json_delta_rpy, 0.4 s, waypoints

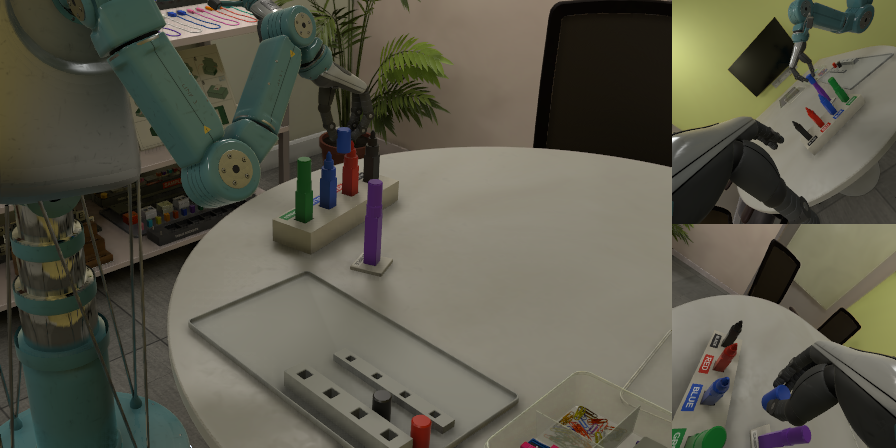R 452 -282 220, 2 -1 -100, 96 -26 2, 18, tips 15 28 124, 21 59 126, 4 62 125. L 592 103 234, 4 -26 -97, -17 95 -26, 96, tips 15 12 123, 21 -106 124, 4 -106 125. Base. Camera -444 -1375 747, 56 69 -45, 78 -62 2

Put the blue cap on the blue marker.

{"right": {"position": {"x": 17.1, "y": 62.3, "z": -20.1}, "rotation": {"roll": 0.1, "pitch": -0.3, "yaw": 3.4}, "grip": 0.03, "thumb": {"thumb_x": 1.2, "thumb_y": 11.1, "thumb_z": -2.9}, "index": {"index_x": -0.3, "index_y": -7.4, "index_z": -1.9}, "middle": {"middle_x": 0.3, "middle_y": -2.6, "middle_z": -1.2}}, "left": {"position": {"x": 0.0, "y": 0.0, "z": -0.1}}, "base": {"forward": 0.2, "left": 0.1, "turn_left": 0.0}}
